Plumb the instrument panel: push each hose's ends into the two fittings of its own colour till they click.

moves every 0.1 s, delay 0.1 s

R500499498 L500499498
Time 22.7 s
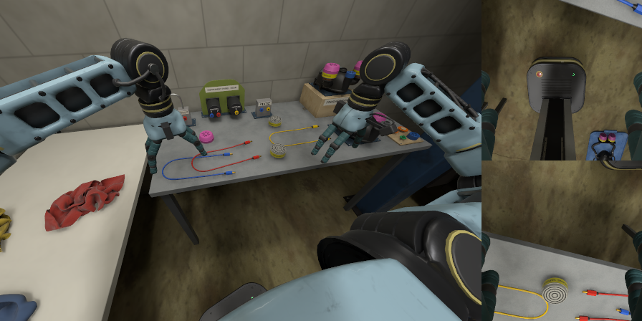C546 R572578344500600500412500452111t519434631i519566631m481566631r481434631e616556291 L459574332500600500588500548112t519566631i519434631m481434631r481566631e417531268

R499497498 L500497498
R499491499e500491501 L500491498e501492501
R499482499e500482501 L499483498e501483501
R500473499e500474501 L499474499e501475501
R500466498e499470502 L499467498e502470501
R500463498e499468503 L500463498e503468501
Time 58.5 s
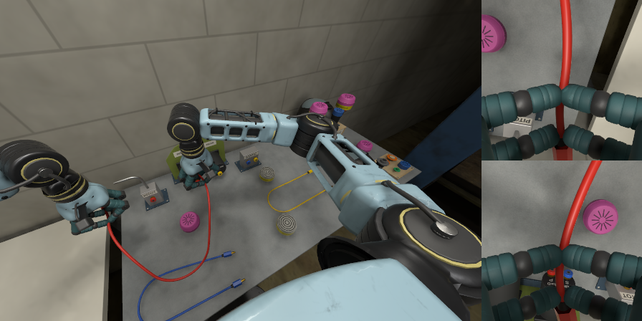C546 R471603331500600500423501436000t519493608i519507608m481509609r481492609e547560335 L415603300500600500423500436000t519506608i519493608m481491609r481509609e385535231

hold
hold
hold
hold
R500500500500501500500 L501500500
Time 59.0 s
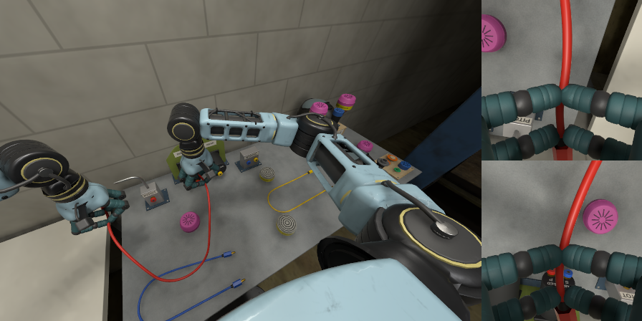C546 R471603332500600500423500436000t519493608i519507608m481509609r481492609e547560335 L414603301500600500423500436000t519506608i519493608m481491609r481509609e385535231

R498503502500504500500 L504503505501503500500
R495509503500509500500 L509508511501507501500
R491525504500517501500 L514524517501512501500
R489542504501523501500 L518542520501517501500
R489561504501525501500t500510492i500485487m500483485r500516485 L518560521502518501500t500490491i500515486m500517485r500483485
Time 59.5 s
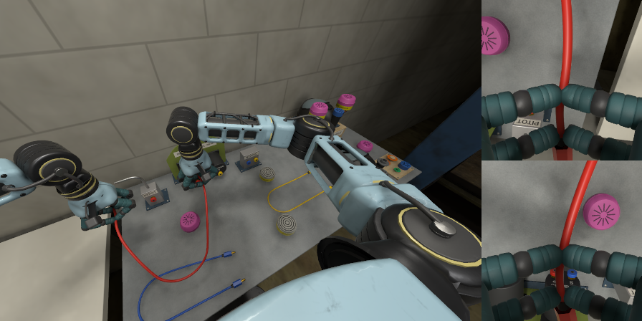C546 R469610333500600500415500448000t519493608i519507608m481509609r481492609e545563334 L417610305499600500417500444000t519506608i519493608m481491609r481509609e387537237

R489573505501523501500t500512489i500482483m500480481r500519481 L516572520502516501500t500488489i500518483m500520481r500481481
R491579507501516501500t500514487i500480479m500478477r500521477 L511578518503511501500t500486487i500520480m500522478r500479478
R492580510501510501500t500515485i500479476m500477474r500523474 L506578517503507501500t500485485i500521476m500523474r500477474e515536530
R494573511t500517483i500477472m500475470r500524470 L502571516t500483482i500523472m500525470r500476470
R495563512t500518480i500476468m500474466r500525466e486521489 L499562515503501501500t500482480i500524468m500526466r500474466
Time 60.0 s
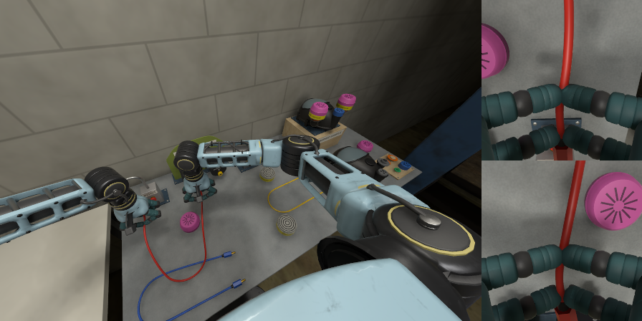C546 R464639336500600501405500468000t519494608i519507608m481509609r481492609e540575330 L421638313498600502410500457000t519506608i519493608m481491609r481508609e392550249

R497549511502500501500i500476469r500525467 L498548512i500524469
R497535509 L497535509503500501500m500525467
R499521506t500518481 L498521505r500475467
hold
Rt500517482i500477471m500475469r500524469 Lt500483482i500523471m500525469r500475469
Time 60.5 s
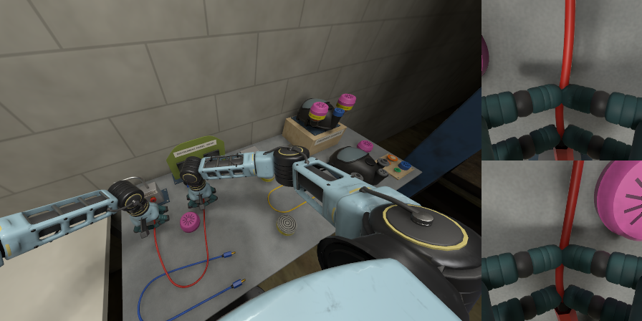C546 R463653340500600502405500468000t519494608i519507608m481508609r481492609e537580327 L420652317498600505409500458000t519506608i519493608m481492609r481508609e396558254

Rt500515485i500478476m500477474r500523474 Lt500485485i500521476m500523474r500477474
Rt500513488i500481481m500479479r500520479 Lt500487488i500519481m500521479r500479479
Rt500511491i500484485m500482483r500518483 Lt500489490i500516485m500518483r500482483
Rt500509493i500486489m500485487r500515487 L501499500t500491493i500514489m500515487r500485487
L500500506501501500500
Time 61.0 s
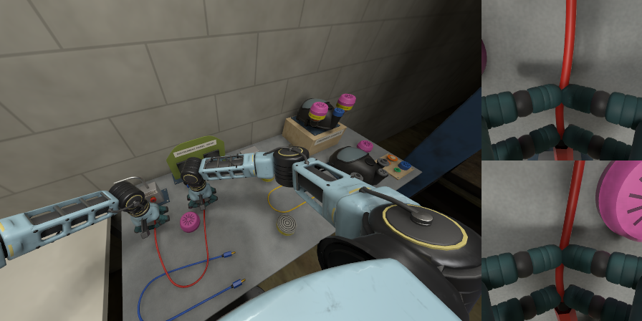C546 R463654340499600502405500468000t519494608i519507608m481509609r481492609e537580327 L420653317498600505409500458000t519506608i519493608m481491609r481509609e396558254

R500499500i500486488 L499501513502502501500
R500499506500501500500m500484486 L499501514502502501500i500514488
R499499512500503500500 L499501512502502501500
R498499513 L498500509
R496499512 L497500508
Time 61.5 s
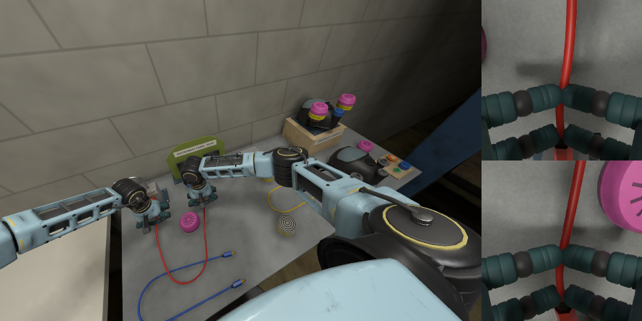C546 R463654343500600502405500470000t519493608i519507608m481509609r481492609e536579327 L419653322497600507408500460000t519507608i519493608m481491609r481509609e398559256

R496499510 L496499508
R495499510 L495499510
R494499512 L494499512
R493499514 L493499514
R492499516 L492499516
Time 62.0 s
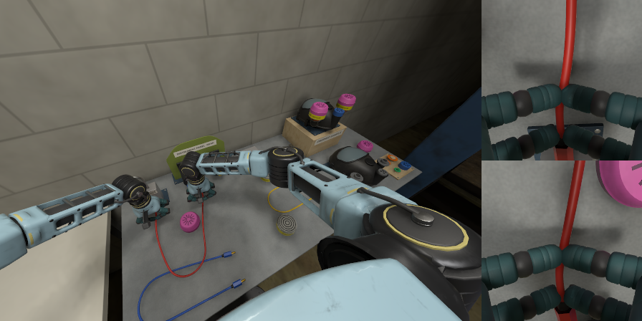C546 R460654348500600502405500470000t519493608i519507608m481509609r481492609e532579326 L417654326497600507408500460000t519507608i519493608m481491609r481509609e400561258

R491499518501500501500t500510492i500485487m500483485r500517485 L490499518t500489490i500516485m500518483r500482483
R491500518t500512489i500482483m500480481r500519481 L490500518t500487488i500519481m500521479r500480479
R491500518t500514487i500480479m500478477r500521477 L489500518t500485486i500521478m500523476r500478476
R492502518t500515485i500479476m500477474r500523474 L490501518t500484484i500522474m500524472r500476472
Rt500517482i500477472m500475469r500525469 L492502516t500483481i500524470m500525468r500475468
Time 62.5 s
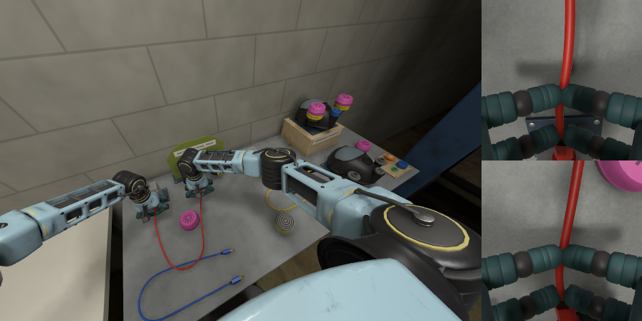C546 R457653354499600503405500470000t519494608i519507608m481509609r481491609e525579328 L414653333497600508408500460000t519506608i519493608m481491609r481508609e402564264

Rt500518481i500476469m500474466r500526466 Lt500482480i500524468m500526466r500474466
R495502511t500517482i500477471m500475468r500525468 L493501513i500524469
R498502506t500516484i500478474m500476472r500524472 L496501508t500483481i500523470m500525468r500475468
R501502501t500515486i500479477m500478475r500523475 L499501503t500484484i500522474m500524472r500476472
R502502500t500513488i500481480m500479478r500521478 L499501502t500485486i500521477m500522475r500477475
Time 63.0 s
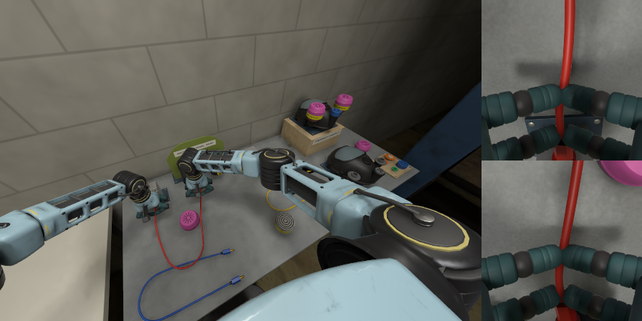C546 R457653354498600504404499471000t519494608i519507608m481508609r481491609e526579328 L414653332496600509408500460000t519506608i519493608m481492609r481508609e401563263

Rt500512489i500483483m500481481r500519481 Lt500486486i500520478m500522476r500478476
Rt500512490i500483484m500481482r500519482 L499499503
R500500502i500482483m500481481r500520481 Lt500485486i500521477m500523475r500477475
Rt500512489i500482482m500480480r500520480 Lt500485485m500523474r500477474
Rt500513489 Li500521476
hold
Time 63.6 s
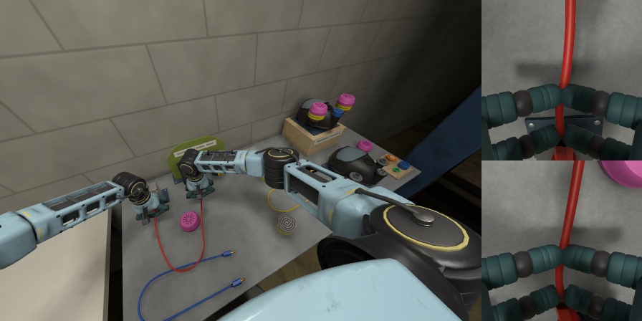C546 R458653351499600503404500470000t519494608i519507608m481508609r481491609e529579326 L415653330497600508408500460000t519506608i519493608m481492609r481508609e401562261

Rt500507493i500488488m500486486r500514486 Lt500491490i500515484m500517482r500483482
R500499502t500495498i500501496m500500495r500500495 L499498503t500503497i500500495m500502494r500498494
Rt500487501i500512501m500511500r500490500 Lt500513501i500488501m500490500r500510500
R500499501t500485502i500515502m500513500r500488500 Lt500514502i500485502m500487500r500513500
R501498500t500487503i500516503m500513502r500488501 L500497501t500515503i500484503m500487501r500513501
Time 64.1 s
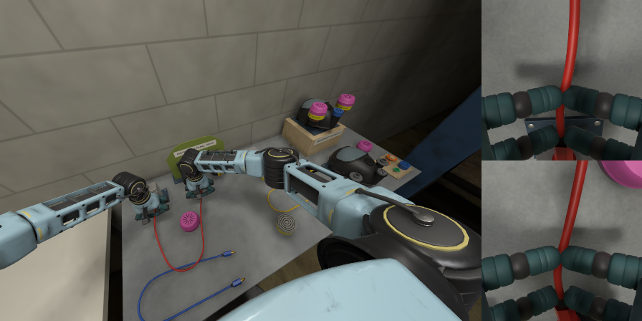C546 R458653351499600503405500470009t519487607i519512607m481513608r481487608e529579326 L415653330497600508408500460008t519513607i519489607m481488608r481512608e402562260

R501498497t500495501i500508501m500506501r500494501 L502498498499500500500t500506501i500492502m500493501r500509501
R502489496499500500500i500502500r500498500 L502490496499500500500t500501500i500498500m500498500r500502500
R502479494t500501500r500501500 L503479494498500499500i500501500
R505464487m500499500e512486510 L505464487497500499500m500501500r500498500
R508453477499500499500t500501500i500499500e518482513 L509452478497500499500t500499500
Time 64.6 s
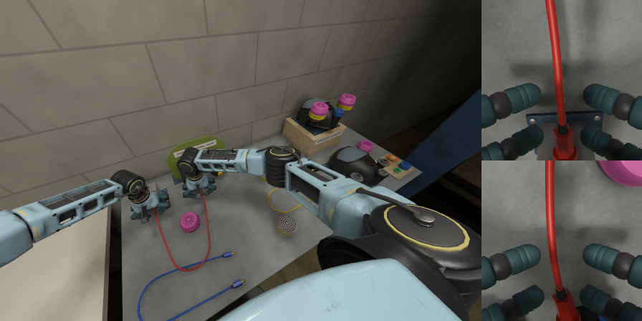C546 R459650350499600502405500470026t519479609i519522609m481521609r481479609e532577327 L416650328497600506408500460026t519521609i519479609m481479609r481522609e400559258

R511452466 L514452468496500499500
R514458460499500499500 L517458461496500498500
R513470462498500499500 L516470464496500498500
R510480470 L512480471496500498500e490485486
R506489481 L508490482
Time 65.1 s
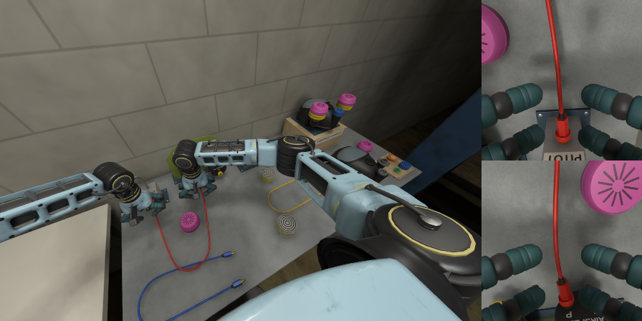C546 R463634337499600501404500470025t519479609i519521609m481520609r481479609e540572331 L421634317499600503408500460025t519521609i519479609m481479609r481520609e393549250

hold
hold
hold
hold
B499500500
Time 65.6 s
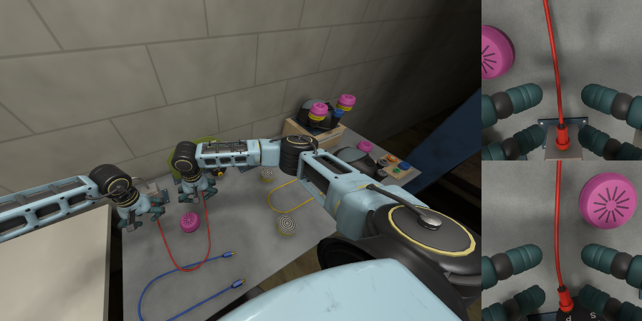C546 R464633334500600500404500470025t519479609i519521609m481520609r481479609e540572331 L423633313500600500408500460025t519521609i519479609m481479609r481520609e392548249

B491500500
B476500499
B461500498
B451500497
B449500497
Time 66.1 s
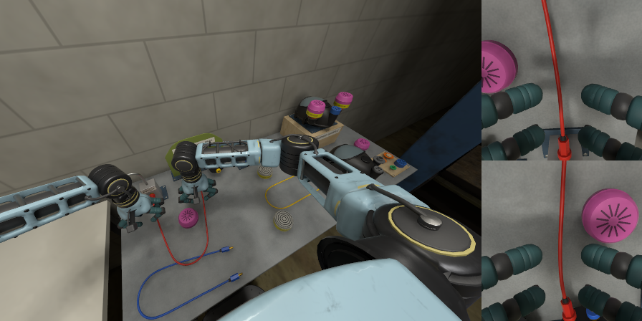C547 R465633332500600500404500470025t519479609i519521609m481520609r481479609e544572326 L424633312500600500408500460025t519521609i519479609m481479609r481520609e395548244

B454499497
B465499498
B481500499
L498502505
hold
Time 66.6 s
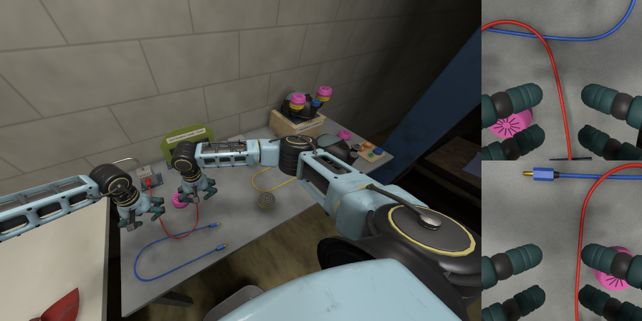C546 R463632335500600500405500470025t519479609i519521609m481520609r481479609e538573333 L422633315500600500408500460025t519521609i519479609m481479609r481520609e391549252

hold
R502499498
hold
hold
hold
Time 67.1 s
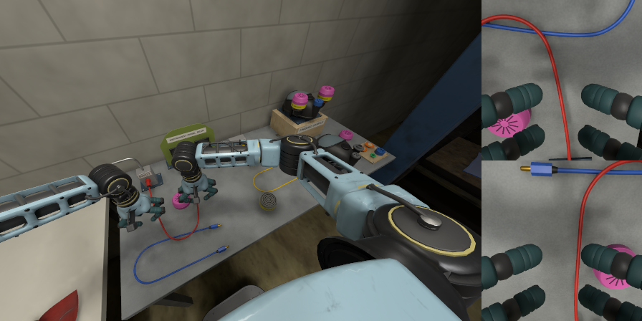C546 R464633334500600500404500470025t519479609i519521609m481520609r481479609e540572331 L423633313500600500408500460025t519521609i519479609m481479609r481520609e392548249

hold
hold
hold
hold
R504494493500502500500 L504495500500502500500
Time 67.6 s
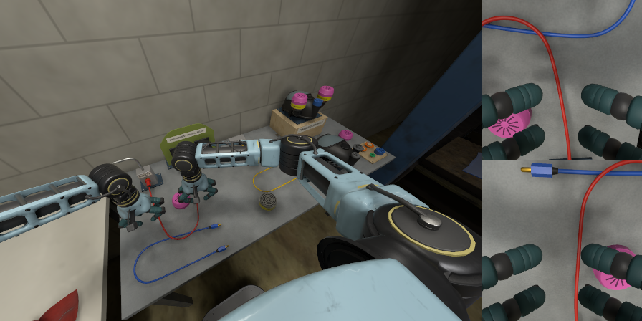C546 R464633334500600500404500470025t519479609i519521609m481520609r481479609e540572330 L423633313500600500408500460025t519521609i519479609m481479609r481520609e392548249

R506491488500505500500 L507491501500506500500
R512490479500516500500 L510489503500519500500
R518492472500527500500 L512489504500532500500
R524499465500538500500 L514494505500545500500
R526506461500544500500 L516499505500552500500
